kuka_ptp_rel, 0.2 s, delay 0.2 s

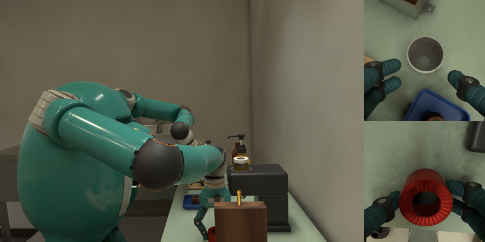R joints 70 46 -76 107 -108 80 -114, 398 -117 30, 1 1 -100, 99 16 1, 47, tips 0 -32 145, 12 32 147, -12 32 146. L joints 64 57 -73 136 -140 101 27, 384 205 98, 47 23 -85, 45 -89 0, 53, tips 0 36 145, 12 -34 146, -12 -35 147. Torso joints 485. Base. Camera 394 -868 460, -10 99 -12, 99 10 -6

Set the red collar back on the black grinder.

R: PTP_REL {A1 2.50, A2 1.33, A3 1.81, A4 2.02, A5 3.19, A6 2.44, A7 0.67}
R: GRIP(31.9)
R: SET_middle({middle_x 0.0, middle_y 0.1, middle_z -1.0})
L: GRIP(53.5)
